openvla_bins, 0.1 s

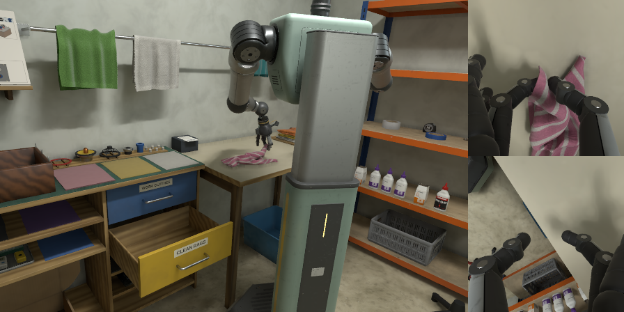R 424 -85 1753, -18 92 36, -27 -40 88, 40, tips 0 -29 145, 23 100 131, 0 28 147, -23 102 129. L 191 -50 1767, 20 86 47, 41 36 -84, 0, tips 0 11 144, 23 -79 145, 0 -7 145, -23 -79 145. Base. Camera 1286, 6 -96 -29

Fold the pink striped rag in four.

128 128 128 128 128 128 80 128 128 128 128 128 128 128 128 128 128 128 128 122 124 126 129 128 129 0 128 128 128 128 127 128 128 128 128 128 128 128 128 128 128
